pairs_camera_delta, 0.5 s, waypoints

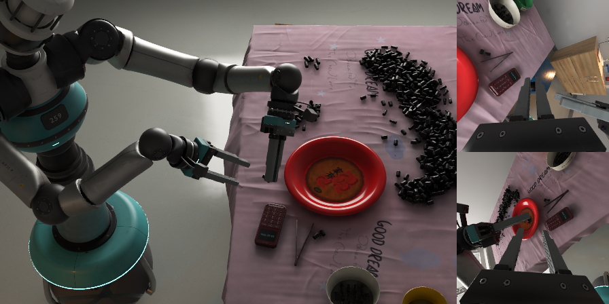R 23 46 1667, 77 27 58, -50 82 27, 40. L 99 57 1690, -15 99 4, -58 -6 -81, 9. Camera 1510, -6 -64 -76

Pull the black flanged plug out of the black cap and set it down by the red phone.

R: position x=+6 y=+0 z=+4 rotation rx=+0.2 ry=+0.3 rz=+0.2 | L: position x=-3 y=+2 z=-1 rotation rx=-0.8 ry=+0.1 rz=+0.7 grip=-9
